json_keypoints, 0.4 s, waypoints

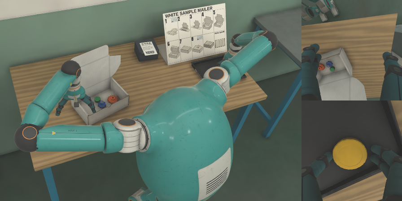R 271 -669 820, -1 0 -100, -72 -70 0, 79, tips 0 -48 145, 12 47 146, -12 48 146. L 354 278 1021, -1 0 -100, 41 91 0, 126, tips 0 76 146, 12 -74 147, -12 -74 147. Base. Camera -476 669 2123, 47 -47 -75, -62 -78 10
{"right": {"points": [271.5, -668.9, 940.0, 306.1, -634.6, 819.7, 235.2, -703.2, 820.2], "thumb": [0.0, -48.2, 145.4], "index": [11.5, 47.4, 146.2], "middle": [-11.5, 47.7, 146.3]}, "left": {"points": [355.8, 277.9, 1141.3, 384.2, 344.7, 1021.1, 324.4, 211.4, 1021.6], "thumb": [0.0, 75.5, 145.6], "index": [11.5, -74.0, 146.5], "middle": [-11.5, -73.8, 146.8]}, "base": [0.0, 0.0, 0.000]}

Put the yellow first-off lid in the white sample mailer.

{"right": {"points": [271.9, -668.5, 938.0, 300.0, -640.1, 818.2, 243.8, -694.6, 817.7], "thumb": [0.0, -43.7, 145.4], "index": [11.5, 41.6, 146.4], "middle": [-11.5, 41.5, 146.6]}, "left": {"points": [356.1, 277.4, 1141.5, 384.6, 344.2, 1021.2, 324.8, 210.9, 1021.7], "thumb": [0.0, 75.4, 145.6], "index": [11.5, -73.6, 146.1], "middle": [-11.5, -73.7, 146.9]}, "base": [0.0, -0.1, 0.000]}
